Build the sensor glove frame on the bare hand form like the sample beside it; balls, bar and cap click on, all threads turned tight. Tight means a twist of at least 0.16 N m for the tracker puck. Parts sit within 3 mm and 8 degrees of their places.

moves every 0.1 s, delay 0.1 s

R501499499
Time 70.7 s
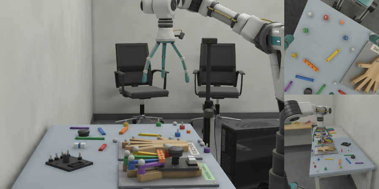C509 R522558708500600500504500400175t500404700i583548700m417548700e559476789

R501498499t500506500i495497500m505497500
Rt500512500i490494500m510494500
R501497499t500512500i490494500m510494500
Rt500511500i491495500m509495500
Rt500511500i490495500m510495500
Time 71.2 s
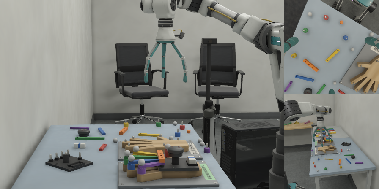C509 R522558708500600500504500400156t500416700i573542700m427542700e559476789

Rt500511500i491495500m509495500
Rt500511500i491495500m509495500
Rt500511500i491494500m509494500
Rt500511500i491494500m509494500
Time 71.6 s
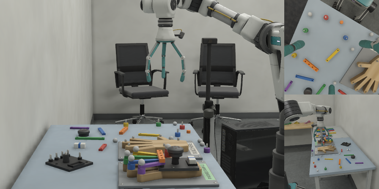C509 R522557708500600500504500400129t500430700i562536700m438536700e559476789

Rt500511500i490494500m510494500
R502498498t500511500i490495500m510495500
Rt500511500i490495500m510495500
Rt500512500i490494500m510494500
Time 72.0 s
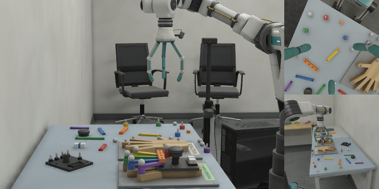C509 R522557708500600500504500400100t500445700i549528700m451528700e559476789

Rt500512500i490494500m510494500
Rt500512500i490494500m510494500
Rt500512500i489494500m511494500
Rt500512500i489494500m511494500
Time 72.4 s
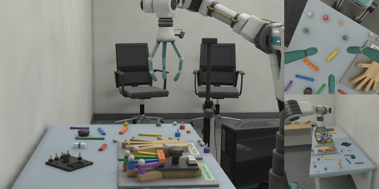C509 R522557708500600500504500400066t500463700i535520700m465520700e559475789

Rt500512500i489494500m511494500
Rt500506500i491494500m509494500
Rt500504500i495497500m505497500
Rt500506498i494496498m506496498
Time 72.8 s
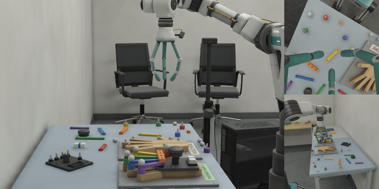C509 R522557708500600500504500400040t500475700i523514700m477514700e559475789

R501500499t500501500i499499500m501499500
Rt500499500e500499501
Ri501501501e500496501
Re500492500
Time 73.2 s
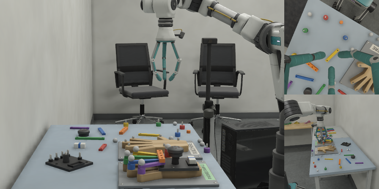C509 R522557708500600500504500400034t500477699i520511700m480511700e559475788

Re500491500
Re500490499
R501501499e500490499
R501500499e500490500
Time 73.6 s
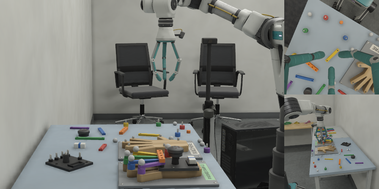C509 R522557708500600500504500400034t500477699i520512700m479511700e559472788

Re499490500
Re499488499
Re499487499
Re499487499
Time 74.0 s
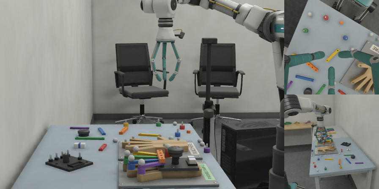C509 R522557708500600500504500400034t500477699i520512700m479511700e559466787

R501499499e498488499
Re498487499
Re498487499
R502498499e498489499
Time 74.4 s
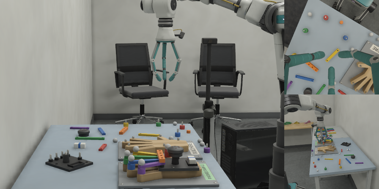C509 R522557708500600500504500400034t500477699i520512700m479511700e558461786

Re499492500
R501498499
R501499499
hold
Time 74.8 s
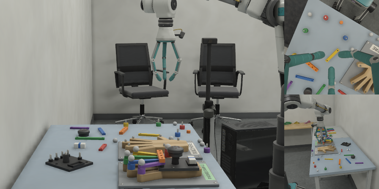C509 R522557708500600500504500400034t500477699i520512700m479511700e558459786

hold
hold
B501501502
B504506510
B509514522
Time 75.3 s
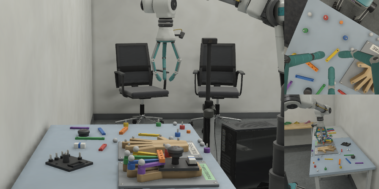C509 R522557708500600500504500400034t500477699i520512700m479511700e557459784

B514524536
B519533548
B523540559
B526544568
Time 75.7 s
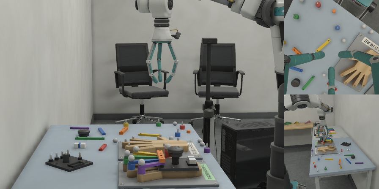C509 R517557688500600499514499401034t500477699i520512700m479511700e545459766

B528548574
B529550577
B529550578
B529549577
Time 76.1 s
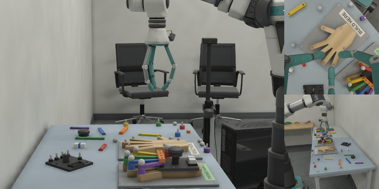C509 R512557638500600500534500406034t500477699i520512700m479511700e523459722

B527547573
B525543566
B521537557
B518530546
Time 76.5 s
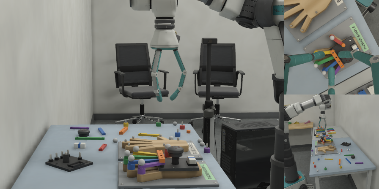C509 R518557590500600500553500415034t500477699i520512700m479511700e511459675

B513522534
B508513521
hold
hold
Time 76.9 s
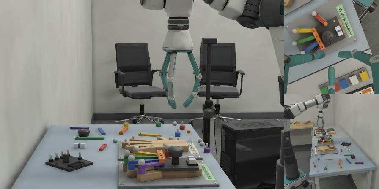C509 R525557566500600501562500421034t500477699i520512700m479511700e508459651

hold
hold
hold
hold
